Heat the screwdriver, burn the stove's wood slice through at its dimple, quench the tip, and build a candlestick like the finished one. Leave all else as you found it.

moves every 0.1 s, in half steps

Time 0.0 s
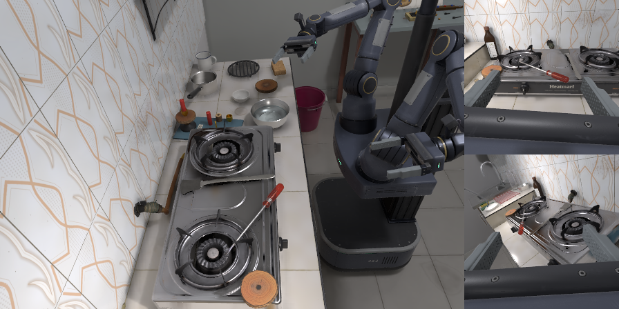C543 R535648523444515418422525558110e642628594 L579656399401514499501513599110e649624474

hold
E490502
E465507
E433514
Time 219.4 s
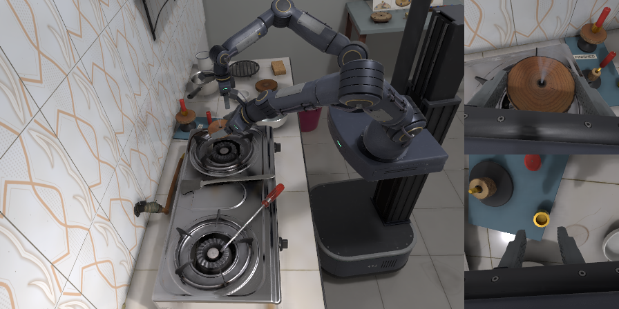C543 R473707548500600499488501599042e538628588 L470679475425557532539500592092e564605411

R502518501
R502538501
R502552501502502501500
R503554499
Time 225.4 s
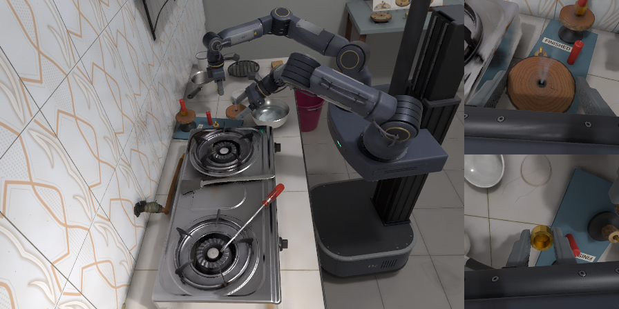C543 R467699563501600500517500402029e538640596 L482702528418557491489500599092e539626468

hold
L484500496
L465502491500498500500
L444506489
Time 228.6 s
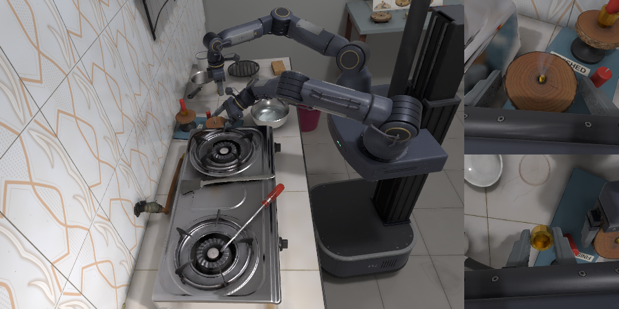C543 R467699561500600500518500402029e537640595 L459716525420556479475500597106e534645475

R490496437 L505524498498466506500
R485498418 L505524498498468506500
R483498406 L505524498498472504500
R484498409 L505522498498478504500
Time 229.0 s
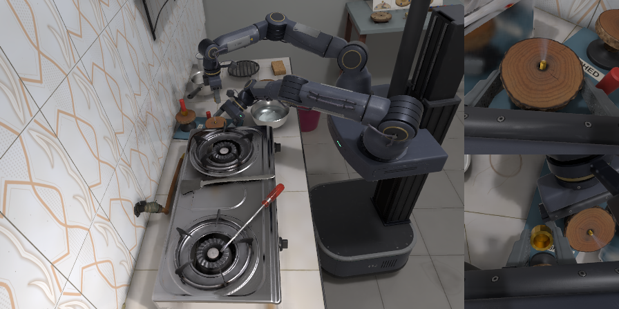C543 R463699545501600500518500402029e531641585 L459722525425553459452500588106e538656487

R483498408499498502500 L504522500499486502500
R484498415 L503518499
R489496434 L503508497
R495496456 L503502497
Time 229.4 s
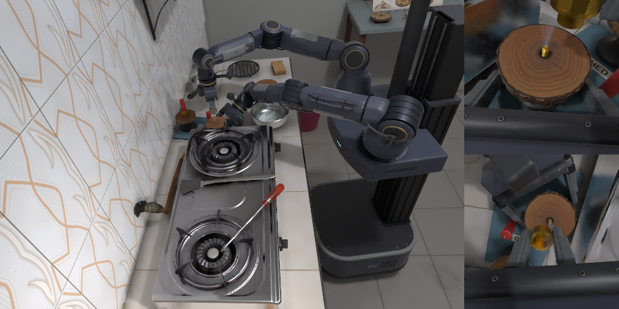C543 R459699527500600500518500402029e525643571 L460726525428552455447500585106e539662491

R500498480
R501498492
hold
L503498499499500502460
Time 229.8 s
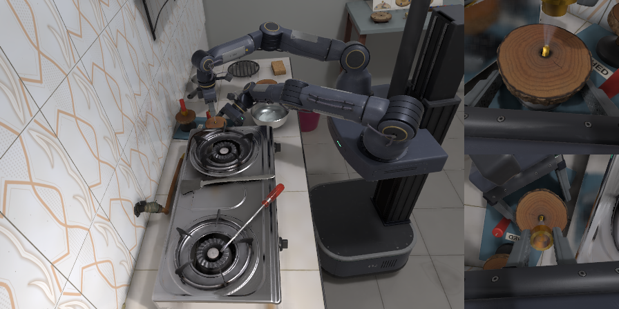C543 R459699525500600500518500402029e524643569 L459726525428552455447500585106e539662491

L503498499499500502460
L503498499500500500460
hold
L501498498502500501460
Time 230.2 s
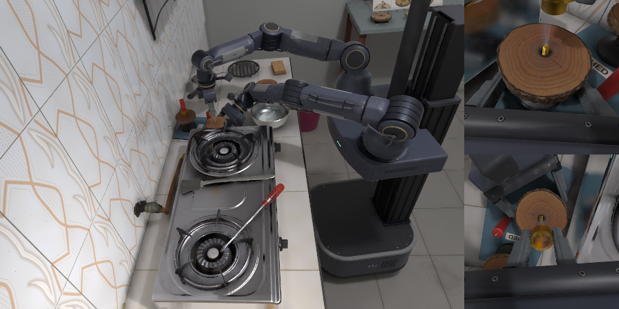C543 R459699525500600500518500402029e524643569 L460726525427551454447500585086e540662491

L501498498502500501460
L501498498500500500460
L501498498500500500490
L501498498500500500490
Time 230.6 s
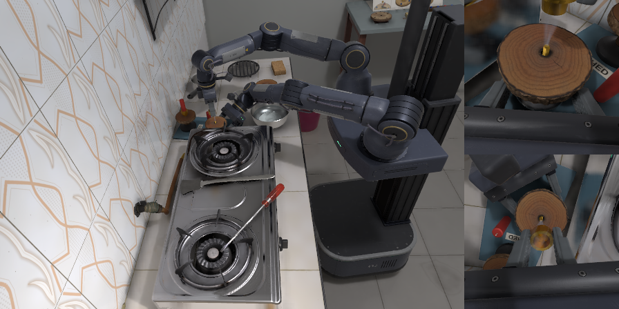C543 R459699525500600500518500402029e524643569 L460726525427552455447500585073e540662491

L501498498500500500490
hold
hold
hold
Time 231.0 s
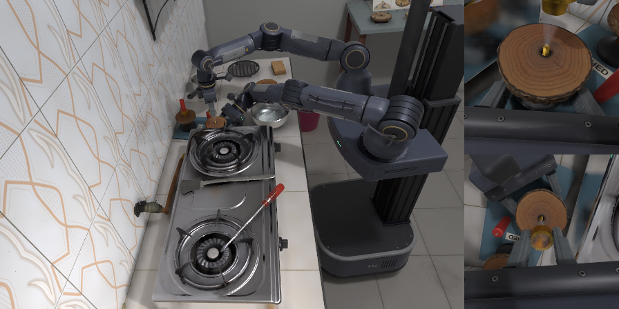C543 R459699525500600500518500402029e524643569 L460726525427552455447500585073e540662491

hold
R507514499
R511530500
R510534502
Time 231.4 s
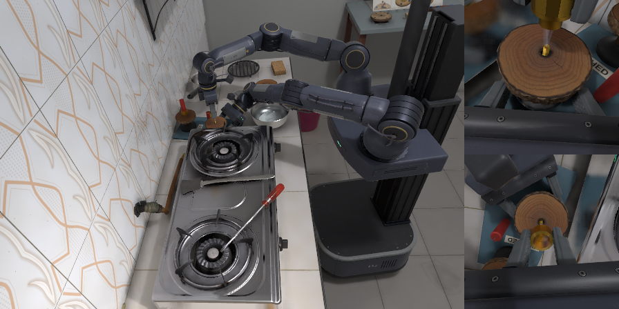C543 R460703525500600500518500402029e524644570 L459726525427552455447500585073e540662491

R507526499
R503520497
R503516499
hold
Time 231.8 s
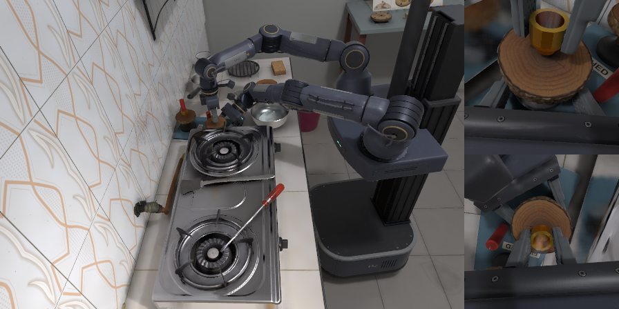C543 R460708525500600500518500402029e524647571 L459726525427552454447500585073e540662491

hold
hold
R503500497500544500500
R503500497500590500500
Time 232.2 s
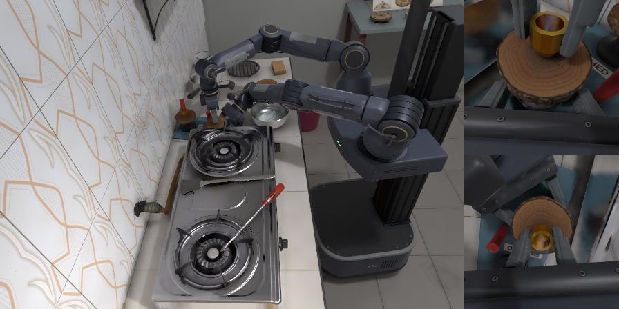C543 R460708525500600500505500400029e524646571 L459726525428552454447500585073e540662491

R503500499500604500500
R503500499500606500500
R503500499500606500500
R503500499500606500500
